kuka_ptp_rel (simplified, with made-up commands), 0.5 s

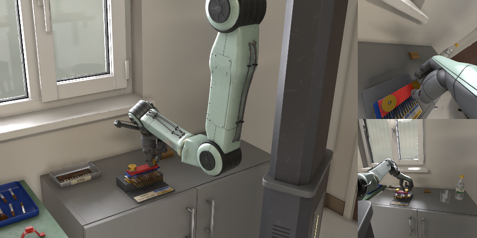R joints 19 -2 103 -33 -84 64, 460 -237 900, 0 0 -100, 11 -99 0, 20, tips 17 36 148, 31 75 150, 8 75 150, -14 50 68. Torso joints 795. Base. Camera -319 1050 1653, 43 -83 -36, -88 -47 2

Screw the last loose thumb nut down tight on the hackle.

PTP_REL {A1 -2.42, A2 6.10, A3 -7.03, A4 -3.85, A5 -13.10, A6 20.00}
GRIP(6.6)
SET_thumb({thumb_x -4.9, thumb_y -13.1, thumb_z 3.4})
SET_index({index_x 1.7, index_y 6.6, index_z 2.4})
SET_middle({middle_x 0.5, middle_y 5.7, middle_z 2.2})
